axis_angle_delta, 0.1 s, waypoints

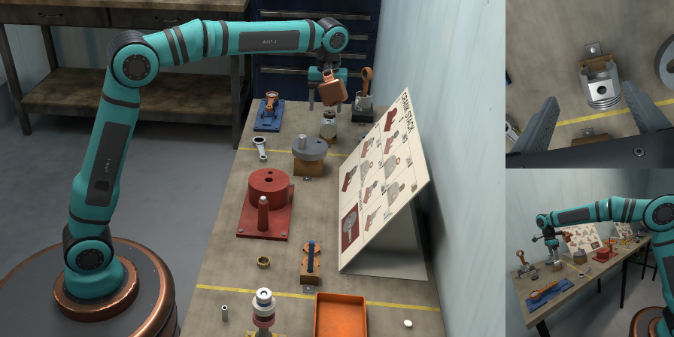R 802 162 107, 0 0 -100, 97 -26 0, 72. Camera 423 -1263 853, 9 83 -55, 99 -11 -1

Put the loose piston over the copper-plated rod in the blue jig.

position: 1.0 -1.4 0.0; rotation: -0.94 -0.06 -0.33 0.7
